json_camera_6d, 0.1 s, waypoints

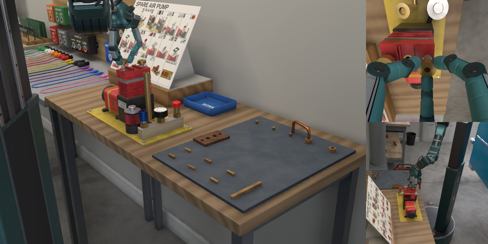R -177 -187 1184, 3 92 38, -99 8 -11, 20, tips 0 -18 153, 16 9 153, -16 9 152. Base. Camera 468, -3 -93 -38
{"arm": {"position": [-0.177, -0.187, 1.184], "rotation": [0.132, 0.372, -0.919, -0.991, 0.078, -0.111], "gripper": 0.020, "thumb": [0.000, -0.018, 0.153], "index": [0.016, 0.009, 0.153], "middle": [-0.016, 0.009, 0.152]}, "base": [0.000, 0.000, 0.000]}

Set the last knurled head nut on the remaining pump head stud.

{"arm": {"position": [-0.177, -0.183, 1.186], "rotation": [0.134, 0.375, -0.918, -0.990, 0.081, -0.112], "gripper": 0.006, "thumb": [0.000, -0.009, 0.149], "index": [0.007, 0.003, 0.147], "middle": [-0.008, 0.004, 0.148]}, "base": [0.000, 0.000, 0.000]}
